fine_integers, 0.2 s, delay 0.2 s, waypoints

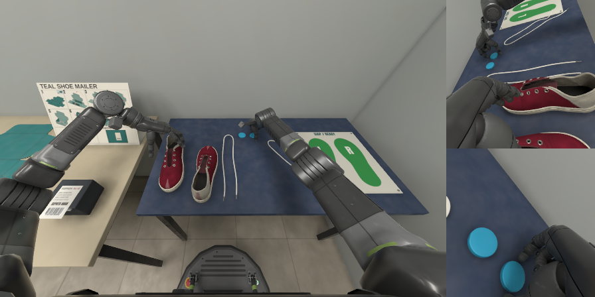R 720 -175 15, 2 -14 -99, 99 17 0, 33, tips 15 13 124, 15 77 125, 7 44 67, -10 41 59, -22 40 53. L 468 213 175, -23 -11 -97, -42 91 0, 96, tips 15 12 123, 21 -106 124, 4 -106 125, -13 -107 122, -28 -104 102. Base. Head 0 46. Camera 100 1 603, 66 0 -75, 0 -100 0
72013,-17488,1514,19512,23169,-1403,3320,1521,1254,12420,1514,7730,12543,678,4418,6659,-986,4056,5939,-2167,4038,5342,46767,21285,17479,6264,-28176,840,9600,1509,1200,12309,2106,-10567,12423,400,-10621,12529,-1251,-10689,12155,-2812,-10439,10220,0,0,0,-6,7999

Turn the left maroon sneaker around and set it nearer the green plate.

69519,-19807,7375,19403,23291,-1354,1954,1547,2368,12428,1542,7186,12526,578,4318,7459,-986,4056,6639,-2067,3938,5942,46792,21308,17458,6286,-28182,826,9600,1509,1200,12309,2106,-10567,12423,400,-10621,12529,-1251,-10689,12155,-2812,-10439,10220,-61,-23,2,-7,7996
